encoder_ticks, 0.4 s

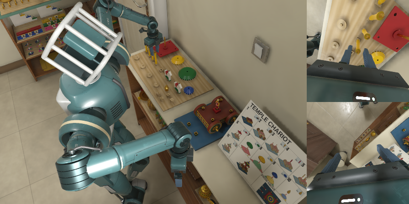R joints -22 135 28 113 -52 74 -143, 392 -277 345, 0 0 -100, 0 100 0, 110. L joints 48 116 -87 99 105 -54 -63, 184 622 117, 0 -1 -100, 67 74 -1, 34. Torso joints 445. Base. Camera 432 -731 1238, -14 64 -76, 99 11 -9
1798,3584,2370,3333,1460,2892,425,110,2599,3365,1061,3172,3239,1433,1327,34,445,0,0,2048

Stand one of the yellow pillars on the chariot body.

1798,3584,2370,3333,1460,2892,425,110,2594,3344,1037,3161,3233,1463,1330,34,445,0,0,2048
